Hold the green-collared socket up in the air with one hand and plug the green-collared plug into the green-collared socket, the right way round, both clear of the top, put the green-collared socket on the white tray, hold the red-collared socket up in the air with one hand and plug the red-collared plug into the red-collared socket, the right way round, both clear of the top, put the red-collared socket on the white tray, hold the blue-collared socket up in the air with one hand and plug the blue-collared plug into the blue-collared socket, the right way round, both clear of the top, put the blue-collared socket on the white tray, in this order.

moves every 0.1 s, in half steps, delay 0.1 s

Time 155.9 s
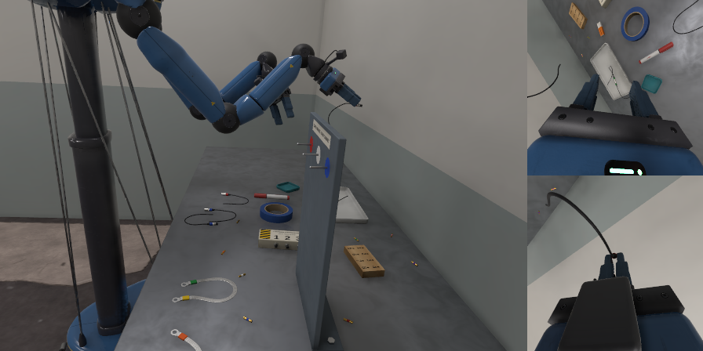C520 R579533530580558486533476591009e473548518 L522555554532584456444554562056e440552592

hold
L498498501
hold
hold
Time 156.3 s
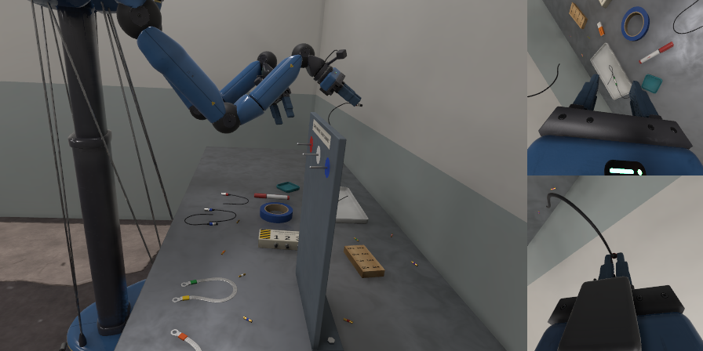C520 R579533530580558486533476591009e473548518 L522555554532584456444554562056e440552592

R500506500504500500500 L491516494506506501500
R502514499508502502500 L477536486511512502500
R502526496514504503500 L458562479517520504500
R502534496519506504500 L443582475521528503500
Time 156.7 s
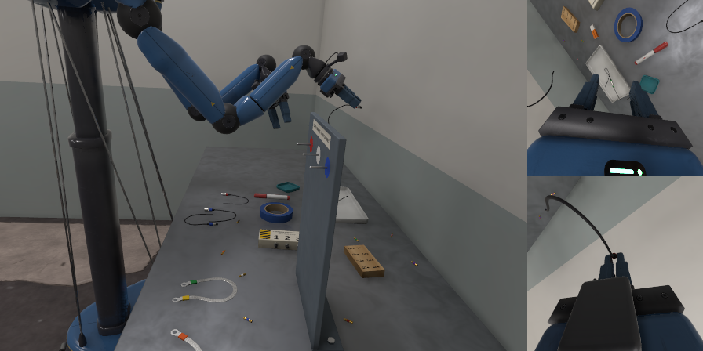C520 R580536530580559488535471589009e472549517 L517563552527588460449548571056e436555590

R502538496522506505500 L433594474525532505500
R502540496522506505500 L428594477527534504500
R502540496520508506500 L425594484527534504500
R501538494520508506500 L424592489526536507500
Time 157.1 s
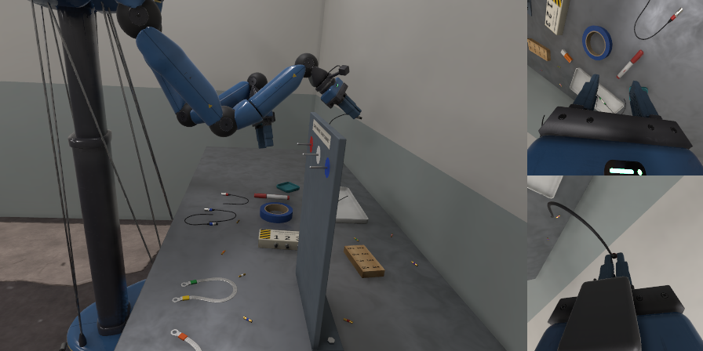C520 R580544529577563494540459582009e471550515 L504581547517594471466533588056e427560588

R500538496522508505500 L423590495526536507500
R500540496522508505500 L422590498525536505500
R500538496522510508500 L421590503523538506500
R498536497522510508500 L426586510523536509500
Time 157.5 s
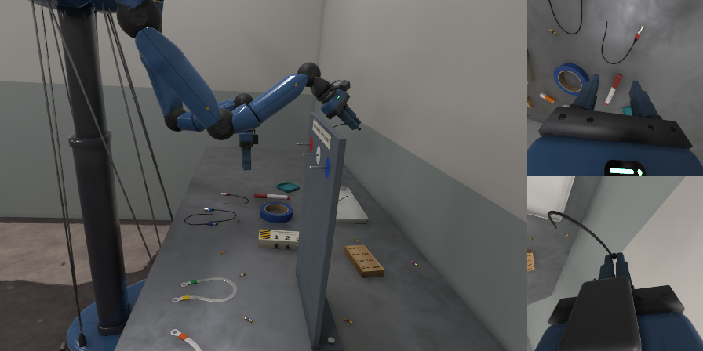C520 R581554528573568500549447570009e469552511 L484605546505599489495511599056e412566588

R496532498519508504500 L437578512519530507500
R498526497515508505500 L453568512515522505500
R498518497509506503500 L472548508508514502500
R499510498507502503500 L486530504503506501500
